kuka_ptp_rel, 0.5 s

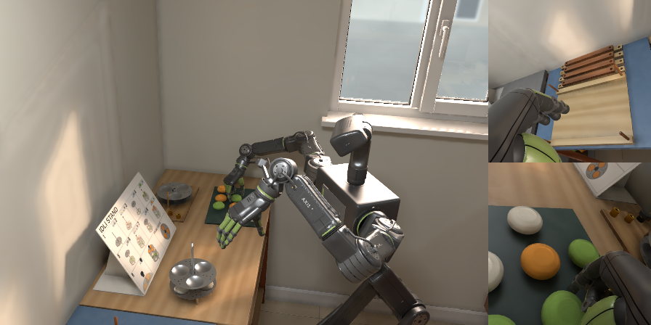R joints 94 111 -114 76 135 -62 -70, 239 -617 30, -6 16 -98, 93 36 0, 32, tips 15 14 124, 15 79 126, 6 43 74, -10 41 66, -22 40 59. L joints 114 41 -69 91 81 -103 47, 501 202 423, 0 0 -100, -100 0 0, 96, tips 15 12 123, 21 -106 124, 4 -106 125, -13 -107 122, -28 -104 102. Torso joints 396. Base. Camera 869 1217 1194, -30 -84 -45, -94 33 3

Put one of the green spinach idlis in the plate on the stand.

R: GRIP(15.7)
R: SET_thumb({thumb_x 0.4, thumb_y 5.4, thumb_z -1.0})
R: SET_index({index_x 0.8, index_y -4.1, index_z -1.0})
R: SET_middle({middle_x 0.3, middle_y -0.2, middle_z -3.7})
R: SET_ring({ring_x 0.0, ring_y 0.0, ring_z -3.1})
R: SET_little({little_x 0.9, little_y -0.1, little_z -2.9})
